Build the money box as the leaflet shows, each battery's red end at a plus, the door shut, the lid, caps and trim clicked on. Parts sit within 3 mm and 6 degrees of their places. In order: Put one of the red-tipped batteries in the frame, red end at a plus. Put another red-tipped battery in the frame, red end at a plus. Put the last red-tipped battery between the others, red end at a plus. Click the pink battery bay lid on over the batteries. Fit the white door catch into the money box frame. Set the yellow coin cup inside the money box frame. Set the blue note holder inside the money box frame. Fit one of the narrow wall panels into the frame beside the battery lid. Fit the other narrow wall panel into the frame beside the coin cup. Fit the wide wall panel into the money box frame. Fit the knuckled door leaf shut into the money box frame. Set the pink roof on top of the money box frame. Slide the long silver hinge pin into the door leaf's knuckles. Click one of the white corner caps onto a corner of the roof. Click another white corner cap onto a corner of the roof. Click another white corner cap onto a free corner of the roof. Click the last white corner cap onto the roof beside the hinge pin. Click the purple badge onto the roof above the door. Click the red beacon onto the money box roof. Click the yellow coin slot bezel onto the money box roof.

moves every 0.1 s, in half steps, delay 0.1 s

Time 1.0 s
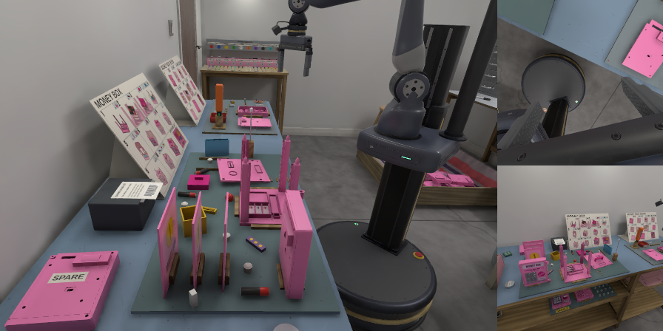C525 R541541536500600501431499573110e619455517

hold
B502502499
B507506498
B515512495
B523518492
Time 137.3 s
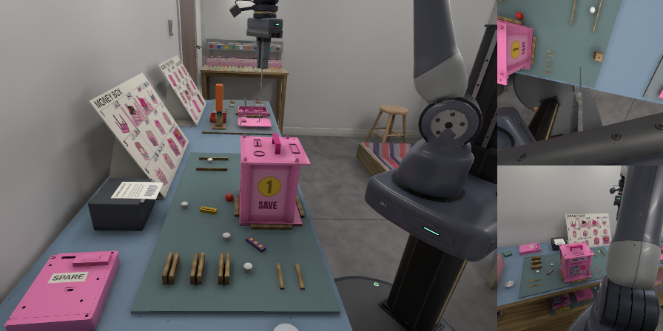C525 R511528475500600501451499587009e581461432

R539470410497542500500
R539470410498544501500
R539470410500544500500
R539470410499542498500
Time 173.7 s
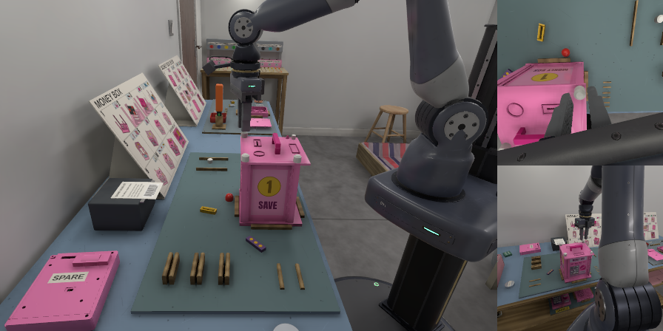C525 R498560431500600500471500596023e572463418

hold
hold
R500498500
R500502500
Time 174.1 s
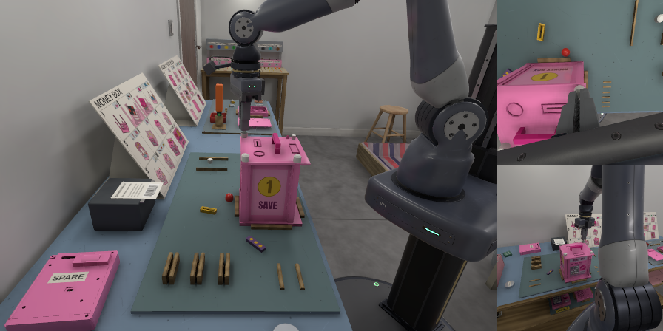C525 R498560431500600500471500596003e572463418

R502512499
R502518499
R500518500
R500524500
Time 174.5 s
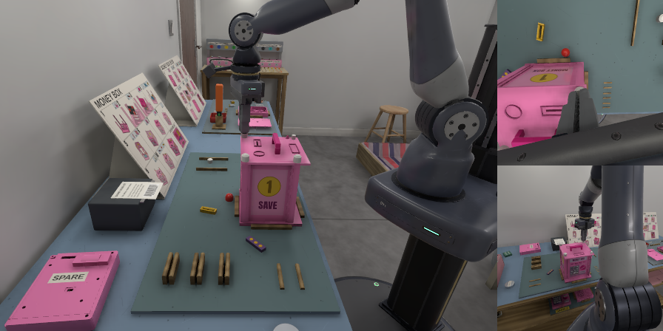C525 R498561431500600500471500596003e571463418

R501530502
R501534502
hold
hold
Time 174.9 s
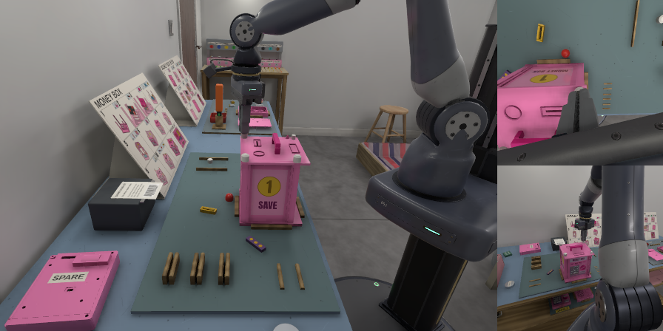C525 R498562431499600500471499596003e571463418

R500510500
R498486504500498497528
R488468524502482499500
R476462548501466502500
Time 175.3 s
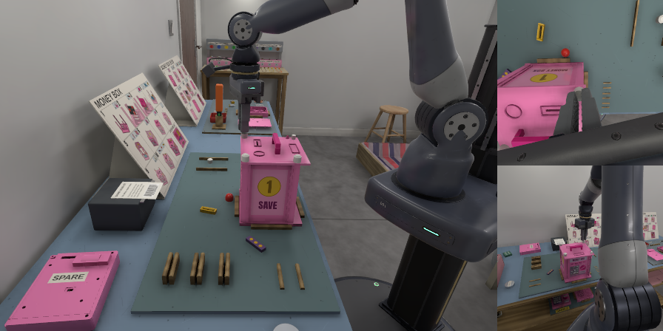C525 R497560431501600500469500595012e571463418

R465492567500454500500
R460524576500446500500
R456540581500440500500
R456542581501440502500
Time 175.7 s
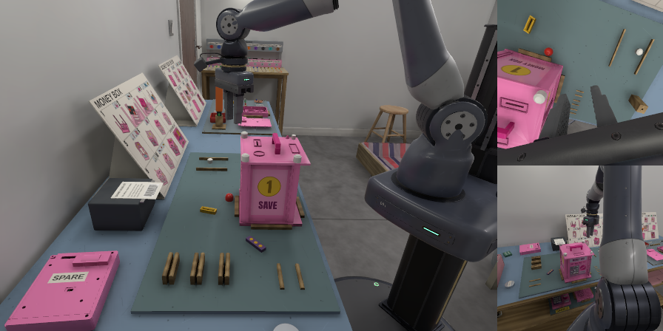C525 R489560446501600501437500578031e565467424

R458542580501442502500
R458540580500442500500
R458540580500442500500
R460542579500442503500
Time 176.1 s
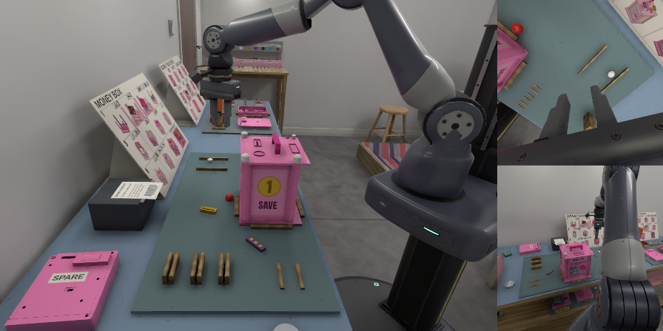C525 R480569464501600500410501543031e554478433

R462548572500446503500
R465556567501450502500
R475568549501462502500
R484574532501476502500
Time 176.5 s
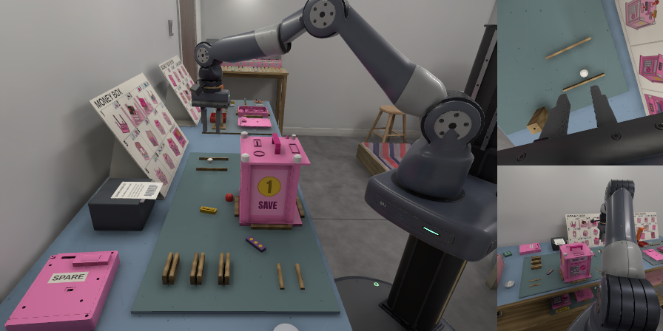C525 R471581479501600500400501505031e544493443

R491562514501488502500
R498546504
R502524499
hold
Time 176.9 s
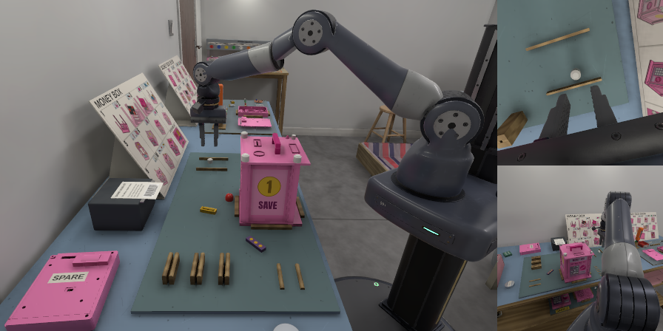C525 R470594482501600500400501497031e540503447

hold
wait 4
R502496499
hold
hold
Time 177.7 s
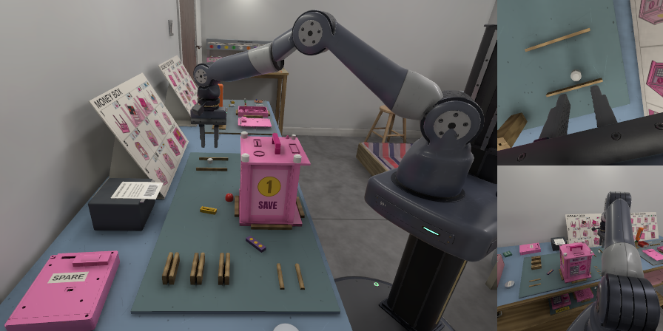C525 R470594482500600501400500497031e540503447

hold
R503514490
R504532479
R506540478
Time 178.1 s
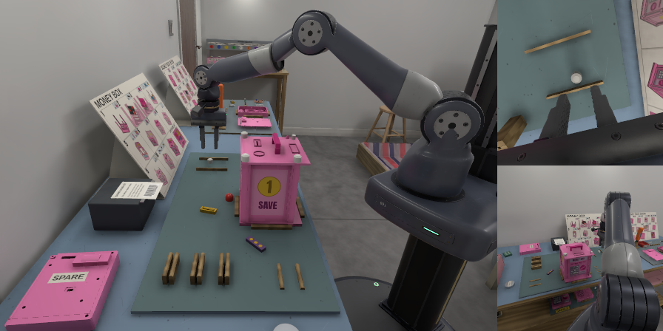C525 R470596481500600501400500497031e539503447

R503540485
R502538493
R502530496
R502516499500500500500
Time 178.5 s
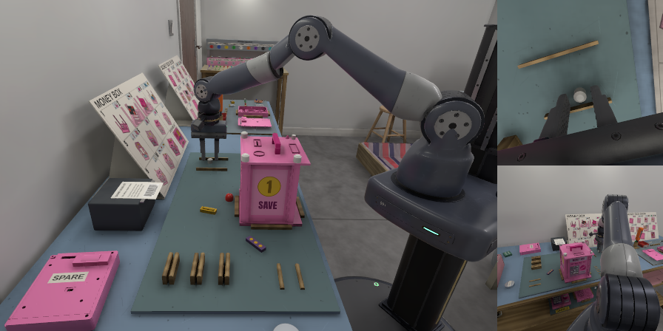C525 R470605478500600501400500497031e538506446

hold
hold
R502498499500500500479
hold
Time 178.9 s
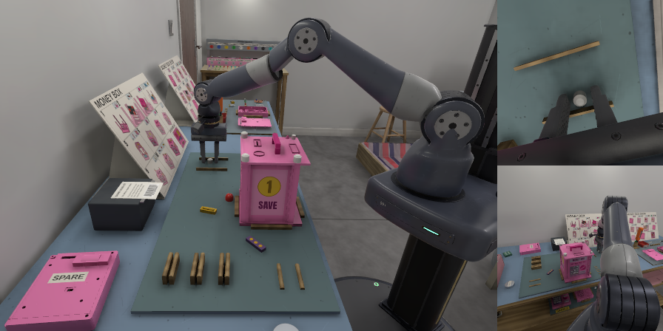C525 R470606478501600501400501497030e537507446

hold
hold
hold
R503498500500500500493
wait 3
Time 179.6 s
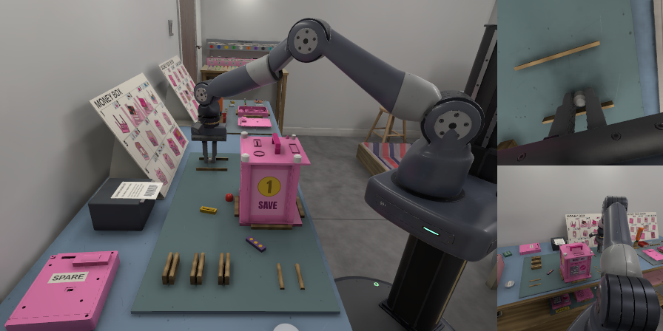C525 R470606478501600500400501497016e537507446

R502472499
R505446496500504500500
R515424486500514500500
R529416475500526500500
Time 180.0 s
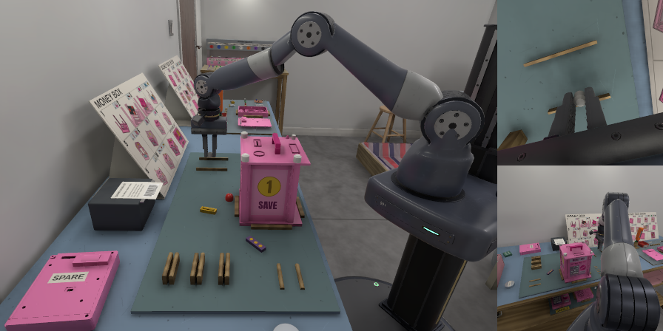C525 R471599478501600500400501500016e539504446

R546422462500540500500
R559434449500554500500
R566446445500560500500
R569454442499562498500
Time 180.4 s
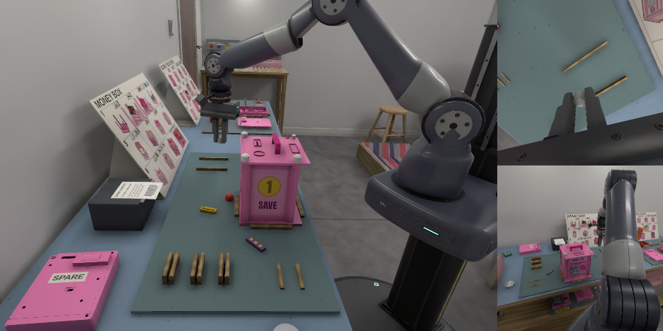C525 R481583469500600501406499533016e548486440

R571456441499564498500
R569456439499566498500
R571456441500566500500
R569458442500564500500
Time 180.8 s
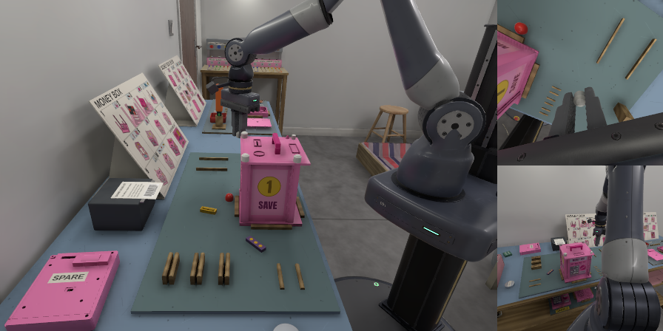C525 R496574456500600501432499573016e561471431

R569456442499564498500
R567456443499564498500
R569456442499566498500
R569458442499566498500
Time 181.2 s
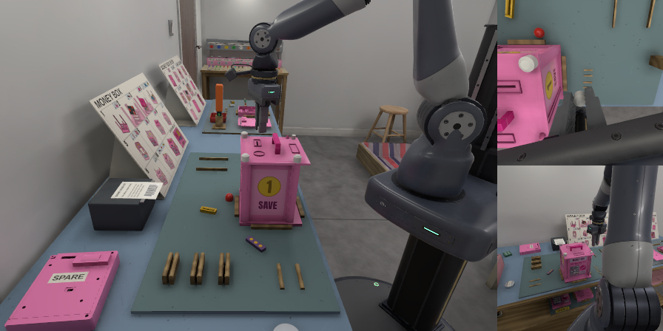C525 R511564443500600501475499597016e577461423

R564462446499560498500
R556470452500554500500
R540494467500538500500
R522518483499520498500
